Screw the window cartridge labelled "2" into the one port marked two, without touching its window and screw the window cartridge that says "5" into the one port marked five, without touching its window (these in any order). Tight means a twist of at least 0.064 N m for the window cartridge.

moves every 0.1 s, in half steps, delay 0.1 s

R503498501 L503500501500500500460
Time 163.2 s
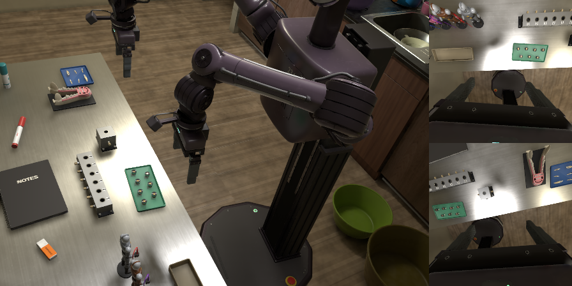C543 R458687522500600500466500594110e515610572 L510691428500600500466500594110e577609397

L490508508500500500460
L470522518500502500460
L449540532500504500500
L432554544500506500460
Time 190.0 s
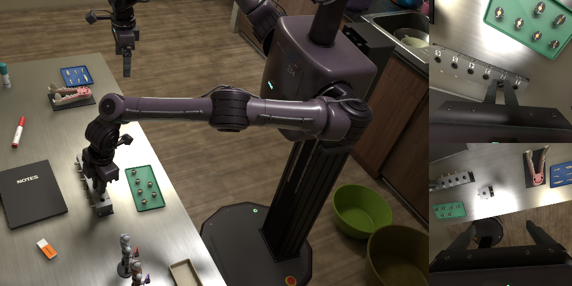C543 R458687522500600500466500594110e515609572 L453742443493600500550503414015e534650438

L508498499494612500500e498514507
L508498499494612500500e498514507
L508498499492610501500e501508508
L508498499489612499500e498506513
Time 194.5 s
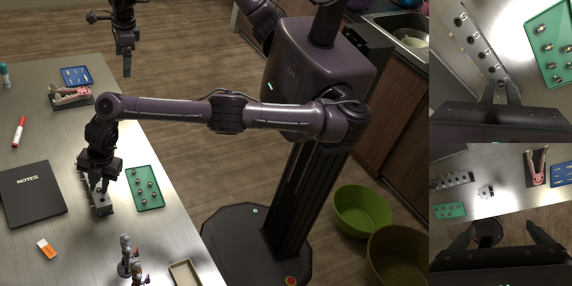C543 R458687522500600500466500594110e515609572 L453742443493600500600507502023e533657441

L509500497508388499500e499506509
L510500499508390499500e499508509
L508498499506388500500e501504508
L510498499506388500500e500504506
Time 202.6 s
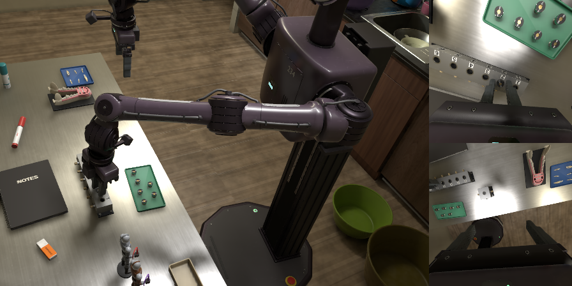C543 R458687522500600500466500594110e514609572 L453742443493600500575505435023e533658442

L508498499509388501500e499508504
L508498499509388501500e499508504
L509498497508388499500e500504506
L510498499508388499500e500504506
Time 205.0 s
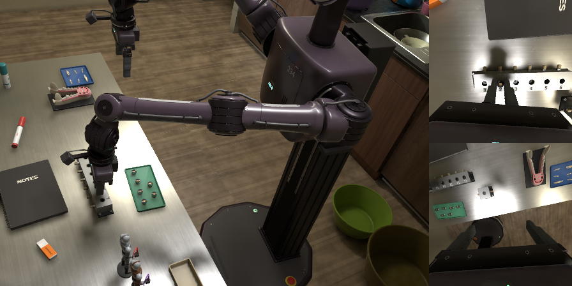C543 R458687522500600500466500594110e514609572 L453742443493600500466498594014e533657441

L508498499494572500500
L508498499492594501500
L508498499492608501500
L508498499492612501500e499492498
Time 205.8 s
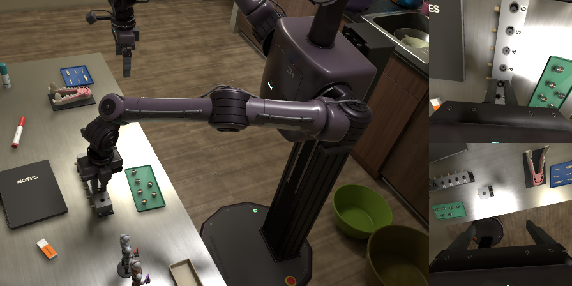C543 R458687522500600500466500594110e515609572 L453742443494600500590506542015e534651438

L508498499492610501500e498506507
L508498499492610501500e498510507
L508498499492612501500e497508505
L508498499492612501500e500510506
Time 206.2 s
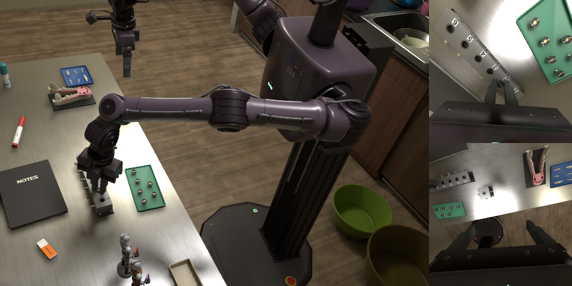C543 R458687522500600500466500594110e515609572 L453742443493600500586506449015e534651438

L508498499493612498500e497510511
L508498499493612498500e497508511
L508498499492612501500e501512508
L508498499492610501500e498510507
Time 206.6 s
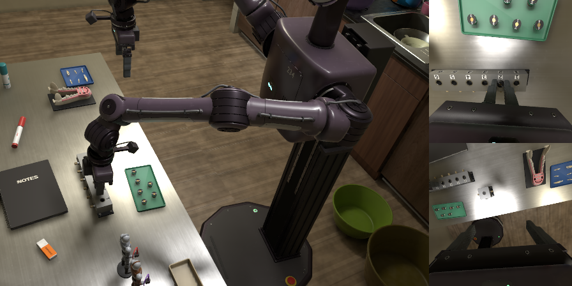C543 R458687522500600500466500594110e515609572 L454742443493600500526502404014e534651438

L508498499491612499500e497508511
L508498499491612499500e496510512
L508498499492612501500e500510506
L508498499494612500500e500506506
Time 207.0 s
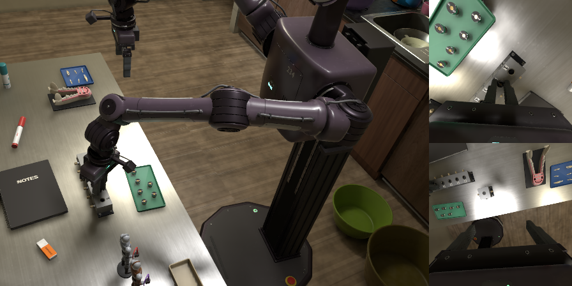C543 R458687522500600500466500594110e515609572 L454742443493600500444496417015e534651438

L508498499493612498500e498510513
L506498500492612501500e499512509
L505498503492606501500
L507498502494590500500
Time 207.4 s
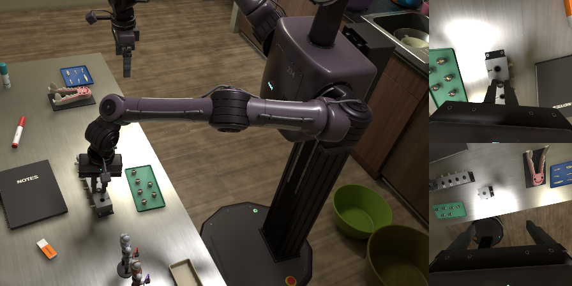C543 R458687522500600500466500594110e514609572 L453742443493600499400493498015e534650438

L509498501496562499500
L508498499499530498500
hold
hold
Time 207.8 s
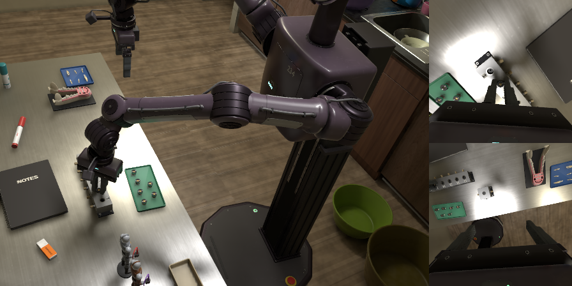C543 R458687522500600500466500594110e514609572 L453742443493600500404494527015e534648438

L508498499500498500510
hold
hold
hold
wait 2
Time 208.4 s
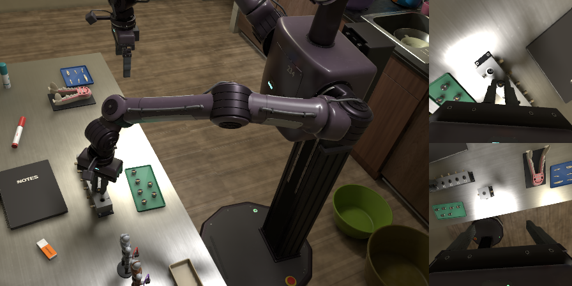C543 R458687522500600500466500594110e514609572 L454742443493600500404494527025e534648438

hold
L504488499
L508474497
L532464483
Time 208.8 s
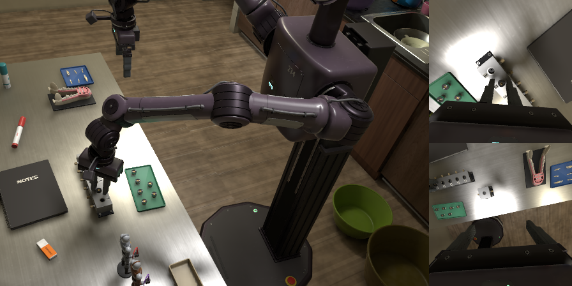C543 R458687522500600500466500594110e514609572 L454741443494600500404494526025e534647438

L563462466
L581462454501500497500e538446411
L591466450
L595470451
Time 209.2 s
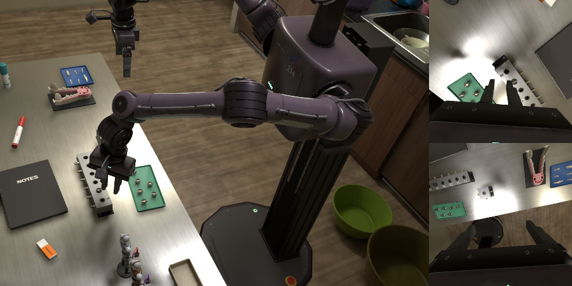C543 R458687522500600500466500594110e514609572 L465733437494600500404494526025e540635423

L597470450499500496500
L597474449
L597478449501500496500
L599480448e570492432
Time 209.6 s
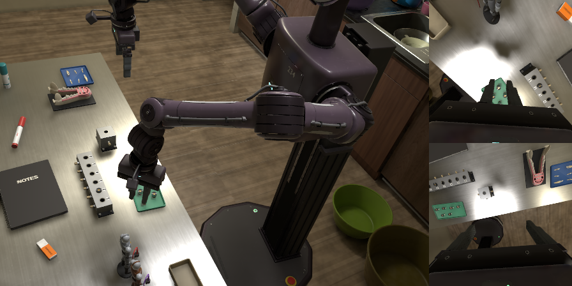C543 R458687522500600500466500594110e514609572 L486727426495600499404495527025e555624404

L599478448501500496500e576502432
L599480448e580514435
L597480449501500496500e582516443
L596480447
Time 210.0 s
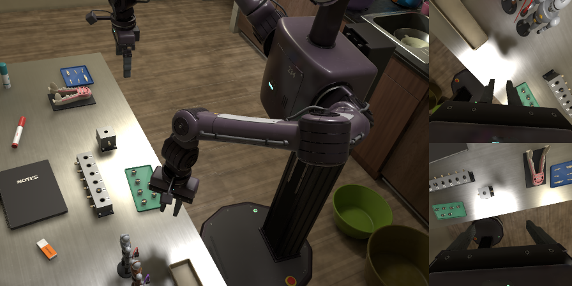C543 R458687522500600500466500594110e514609572 L510722413497600500404497527025e579625385

L594482447499498496500
L585484457
L570488464499500496500
L549490475
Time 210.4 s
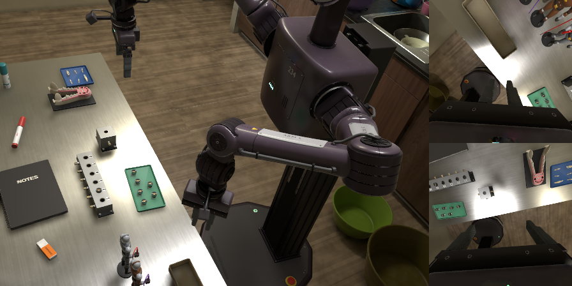C543 R458687521500600500466500594110e514609572 L527719404498600500404498526025e595627378

L531492485
L516496492
hold
hold
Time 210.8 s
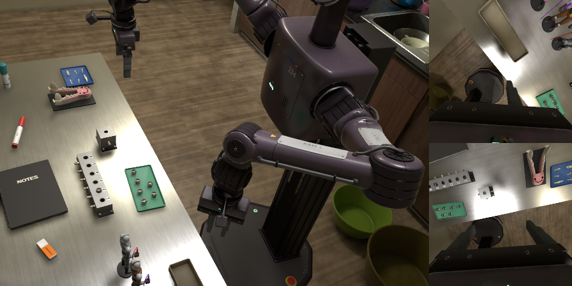C543 R458687521500600500466500594110e514609572 L535717400499600500404499527025e603630376

hold
L503498501
L501498502
L497498503
hold
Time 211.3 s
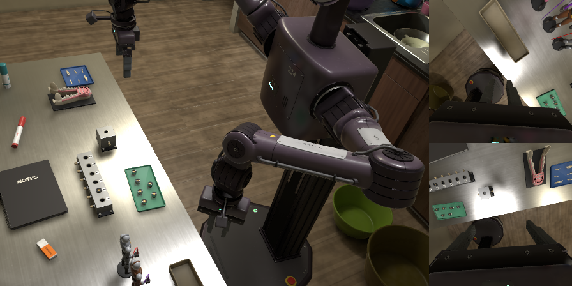C543 R458687521500600500466500594110e514609572 L534717399500600500404500527025e602629376

hold
hold
R515506476500486500460
R527516449500470500460
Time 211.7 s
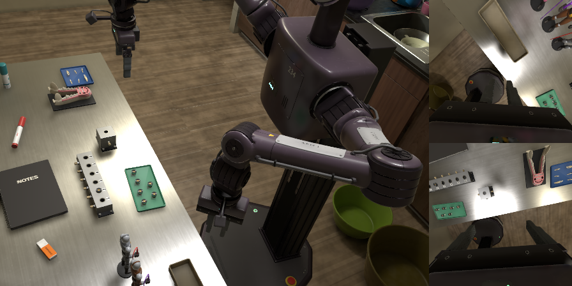C543 R458687521500600500466500594110e514609572 L534717400500600500404500527025e602629376

R538532426501458497460 L503498501
R547544408501448497460e484504440
R550552403501442497460e485506431
R548554406501442497460e483512425
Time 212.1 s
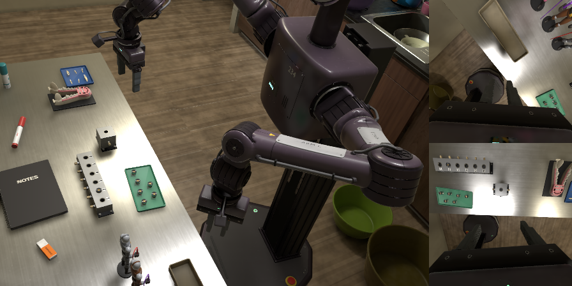C543 R467695503501600502434500575071e511610559 L534717400500600500404500527025e602629377

R547558408501442497460e484518421
R546560411502442499460e488520415
R544564411502442499470e495524411
R545566413502444499500
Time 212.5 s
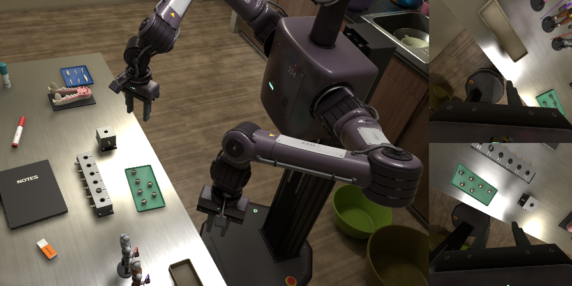C543 R476707484502600504410500544040e509613546 L534717400500600500404500527025e602629376

R543568416502444499500
R540570417500442500500
R539576421500442500500
R537578427501444502500e507572420
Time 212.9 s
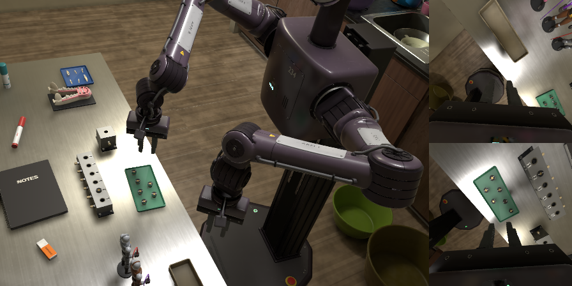C543 R486725462500600507400500495025e511623520 L534717400500600500404500526025e602629377

R528572440501452502500e502582436
R521562457501460502500e504572450
R514544474501472502500e504556467
R509528489500484500500e502540480
